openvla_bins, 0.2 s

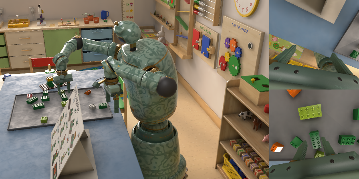R -436 16 1934, 1 90 43, -90 19 -39, 45. L -111 77 1542, 0 90 43, -39 -39 83, 110. Base. Camera 893, 0 -90 -43

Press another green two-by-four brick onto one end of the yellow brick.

128 128 128 128 128 128 104 128 128 128 128 128 128 255 128 128 128
